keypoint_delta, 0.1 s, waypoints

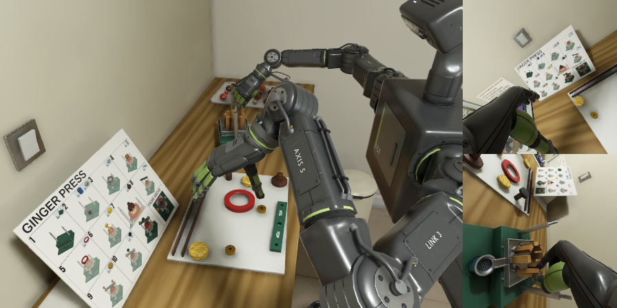R 33 588 1283, -33 90 29, -66 0 -75, 0, tips 15 36 124, 16 57 126, 7 45 63, -10 43 56, -22 42 51. L -7 429 535, 0 100 0, 99 0 -10, 96, tips 15 12 123, 21 -106 124, 4 -106 125, -13 -107 122, -28 -104 102. Base. Camera 736, -1 54 84, 100 1 0

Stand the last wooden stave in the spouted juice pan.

R501500501498501497499501497t502515495i502484494m500500500r500500500l501499501 L500500499500500501500500501 B501500500
